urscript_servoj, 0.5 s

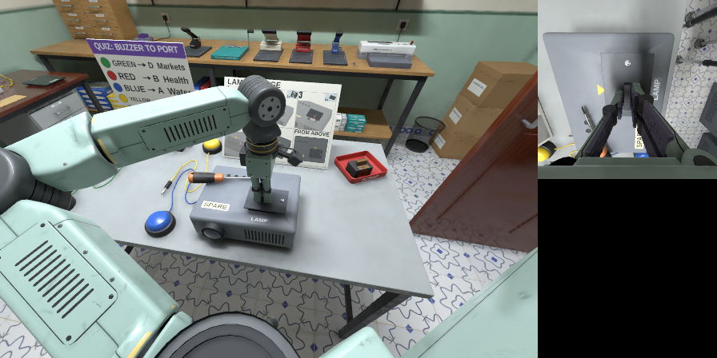R joints -36 109 74 123 66 92 37, 552 -186 134, 0 0 -100, -80 60 0, 11. Torso joints 609. Base. Head -27 45. Camera 228 -37 541, 63 -32 -71, -45 -89 0
servoj([-0.6353, 1.8947, 1.2979, 2.1464, 1.1503, 1.6119, 0.6503])
rq_move(231)
set_torso([0.609])
set_base([0.000, 0.000, 0.0000])
set_head([-0.4702, 0.7838])

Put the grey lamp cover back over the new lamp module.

servoj([-0.6304, 1.8791, 1.3401, 2.1691, 1.1916, 1.5837, 0.6334])
rq_move(255)
